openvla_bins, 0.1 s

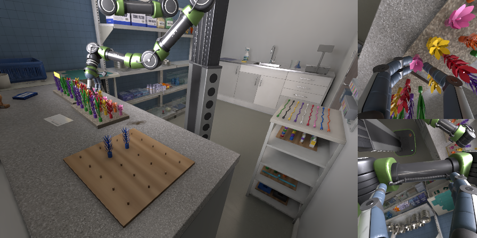R -230 -778 1015, -6 89 45, -91 14 -39, 126, tips 0 -75 146, 12 74 147, -12 74 147. L -503 -164 1006, -6 88 47, -12 46 -88, 20, tips 0 19 146, 12 -18 147, -12 -18 147. Base. Camera 1324, 6 -89 -45

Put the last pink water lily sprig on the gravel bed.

128 128 128 128 128 128 255 128 128 128 128 128 128 128 128 128 129 128 128 128 128 128 10 128 130 128 128 126 128 128 127 128 128 128 128
